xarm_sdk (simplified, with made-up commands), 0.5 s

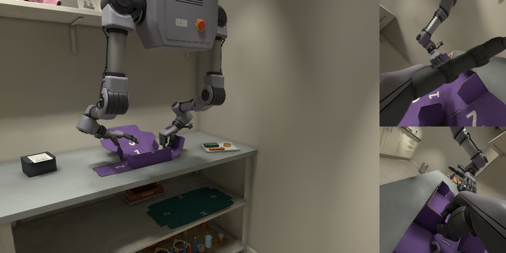R 267 -88 50, 0 21 -98, 0 98 21, 0, tips 15 38 124, 21 51 125, 5 45 63, -12 42 56, -28 40 51. L 300 136 76, 0 -34 -94, -1 94 -34, 96, tips 123 -9 36, 28 -127 113, 5 -132 118, -18 -127 113, -43 -116 92. Base. Camera -894 579 461, 79 -57 -21, -58 -81 0
right.set_servo_cartesian([266.5, -87.9, 50.2, 167.8, 0.3, 180.0])
right.set_gripper_position(0)
right.move_thumb(14.8, 37.7, 123.6)
right.move_index(20.7, 50.6, 124.9)
right.move_middle(5.0, 45.2, 62.7)
right.move_ring(-11.7, 42.1, 56.0)
right.move_little(-27.8, 40.4, 50.8)
left.set_servo_cartesian([299.9, 136.4, 75.9, -160.2, -0.3, -179.8])
left.set_gripper_position(850)
left.move_thumb(122.9, -9.1, 36.3)
left.move_index(28.3, -126.8, 113.1)
left.move_middle(5.0, -131.6, 118.4)
left.move_ring(-18.2, -127.0, 112.6)
left.move_little(-43.0, -116.5, 91.8)
base.move(0.0, 0.0, 0.0)

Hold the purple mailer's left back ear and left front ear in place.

right.set_servo_cartesian([265.8, -88.7, 48.6, 167.9, 0.2, 180.1])
right.move_thumb(15.2, 45.5, 121.1)
right.move_index(19.6, 41.8, 121.2)
right.move_middle(5.0, 45.3, 62.7)
right.move_ring(-11.6, 42.1, 56.0)
right.move_little(-27.4, 39.6, 51.4)
left.set_servo_cartesian([342.1, 121.6, 54.2, -153.6, 0.0, -178.7])
left.move_thumb(122.0, -0.5, 31.8)
left.move_index(27.9, -126.6, 113.0)
left.move_middle(5.0, -132.4, 118.3)
left.move_ring(-17.8, -127.1, 112.5)
left.move_little(-42.7, -116.5, 91.8)
base.move(0.0, 0.2, 0.0)
